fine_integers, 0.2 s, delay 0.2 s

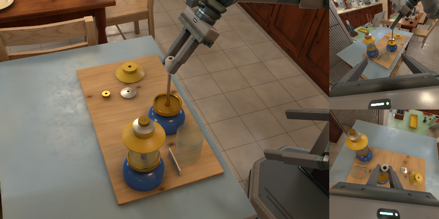R 685 -304 267, 57 -6 -82, -11 -99 0, 31. L 612 69 302, 35 -79 -51, -90 -44 7, 128. Camera 1146 358 929, -39 -57 -73, -85 52 5
68501,-30370,26723,29581,-1595,9415,3103,61151,6949,30249,19917,-11847,10807,12800

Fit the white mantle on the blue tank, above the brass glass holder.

68525,-30398,21189,29585,-1594,9407,2979,61158,6927,30247,19909,-11844,10817,12800
